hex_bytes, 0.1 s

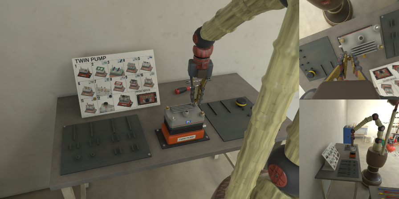R 206 597 836, 0 100 0, -100 0 3, 12. Base. Camera 1582, 0 59 81, 100 0 0

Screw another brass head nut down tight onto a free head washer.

7F07F1814800800800EE7800800800
